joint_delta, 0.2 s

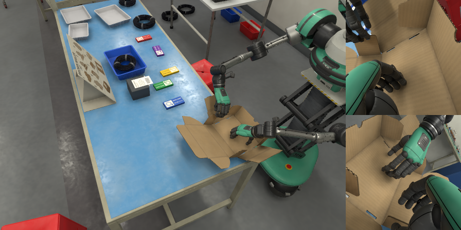R joints 61 22 -40 61 80 -74 -83, 626 -103 843, 28 7 -96, -10 99 5, 33, tips 15 24 124, 21 72 125, 4 73 125, -13 71 121, -28 72 109. L joints 47 20 -40 73 63 -68 -45, 564 53 767, 1 0 -100, -34 94 -1, 56, tips 15 -11 124, 21 -82 125, 4 -82 125, -12 -84 122, -28 -86 109. Torso joints 235. Base. Camera 1191 566 1794, -26 -59 -76, -92 39 1

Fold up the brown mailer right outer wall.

R503472496434495522455498t500501500i500498500m500498500r500500500l500500500 L493498500489504508488499t500498501i500500500m500500500r500500500 B500500500
